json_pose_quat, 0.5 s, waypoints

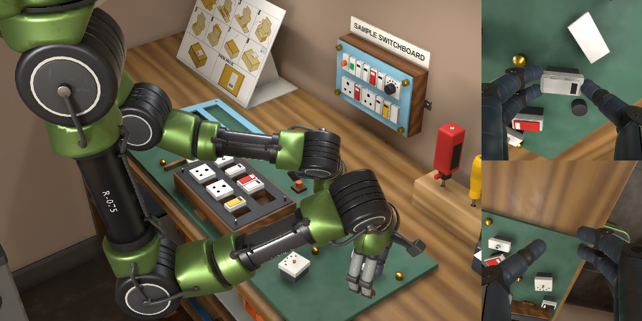R 461 -382 165, 0 0 -100, -92 -39 0, 33, tips 0 -26 145, 12 24 147, -12 24 146. L 573 -131 62, 0 0 -100, 82 57 0, 39, tips 0 28 145, 12 -28 146, -12 -28 147. Base. Camera -122 -948 1006, 41 69 -59, 84 -55 -6
{"right": {"position": [0.461, -0.382, 0.165], "rotation": [0.000, 0.833, -0.553, -0.001], "gripper": 0.033, "thumb": [0.000, -0.026, 0.145], "index": [0.012, 0.024, 0.147], "middle": [-0.012, 0.024, 0.146]}, "left": {"position": [0.573, -0.131, 0.062], "rotation": [0.001, -0.461, -0.887, 0.002], "gripper": 0.039, "thumb": [0.000, 0.028, 0.145], "index": [0.012, -0.028, 0.146], "middle": [-0.012, -0.028, 0.147]}, "base": [0.000, 0.000, 0.000]}

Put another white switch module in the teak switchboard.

{"right": {"position": [0.460, -0.382, 0.165], "rotation": [0.001, 0.833, -0.553, -0.001], "index": [0.012, 0.025, 0.146]}, "left": {"position": [0.512, -0.042, 0.121], "rotation": [-0.001, -0.582, -0.813, 0.003], "gripper": 0.024, "thumb": [0.000, 0.010, 0.140], "index": [0.012, -0.013, 0.142], "middle": [-0.012, -0.013, 0.143]}}
